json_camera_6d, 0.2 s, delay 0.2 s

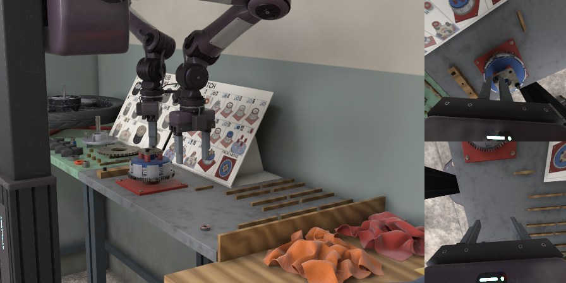R -50 40 1608, 0 98 22, 84 -12 53, 66. L -172 -1 1826, 1 98 21, -2 21 -98, 17. Base. Camera 508, 0 -98 -21
{"right": {"position": [-0.050, 0.040, 1.608], "rotation": [-0.548, -0.179, 0.817, 0.837, -0.120, 0.534], "gripper": 0.066}, "left": {"position": [-0.172, -0.001, 1.826], "rotation": [1.000, -0.002, -0.019, -0.018, 0.206, -0.978], "gripper": 0.017}, "base": [0.000, 0.000, 0.000]}

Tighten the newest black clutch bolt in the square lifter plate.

{"right": {"position": [-0.050, 0.040, 1.608], "rotation": [-0.548, -0.178, 0.818, 0.837, -0.120, 0.534], "gripper": 0.066}, "left": {"position": [-0.172, -0.001, 1.826], "rotation": [0.614, -0.169, 0.771, 0.789, 0.122, -0.602], "gripper": 0.017}, "base": [0.000, 0.000, 0.000]}
